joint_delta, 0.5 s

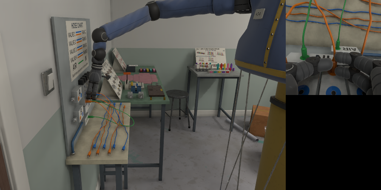R joints 86 52 -106 86 -61 -9 43, 873 -474 176, 20 0 -98, 18 98 3, 3, tips 0 -13 159, 15 11 160, -15 14 162. Torso joints 916. Base. Camera 870 772 606, -22 -92 -32, -97 23 1

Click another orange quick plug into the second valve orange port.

R500494501487501504496497t500518487i500486492m500481489 B500500500
